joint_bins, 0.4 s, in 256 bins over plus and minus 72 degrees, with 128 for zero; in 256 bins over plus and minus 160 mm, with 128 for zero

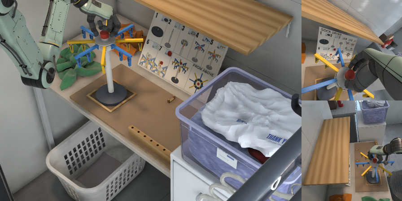R joints -47 12 119 -38 -112 49, 474 269 356, 0 0 -100, 92 -38 0, 42, tips 19 25 149, 31 86 150, 8 86 150, -13 48 75. Torso joints 840. Camera 22 -1264 1437, 28 68 -68, 91 -41 -3

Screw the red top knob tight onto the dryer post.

133 122 136 143 140 105 88 128 130 128 128 128 128 128 128 128 128 128 129 128
